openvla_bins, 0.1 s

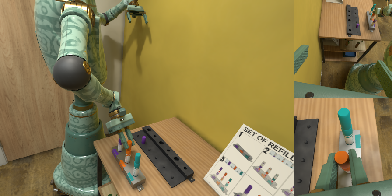R -75 196 699, 39 91 -11, -72 24 -65, 20. L -59 -527 1138, 25 92 -30, -91 12 -40, 110. Base. Camera 636, 12 -88 -46

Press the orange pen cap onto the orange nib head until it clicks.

128 128 128 128 128 128 0 128 128 128 128 128 128 255 128 128 128
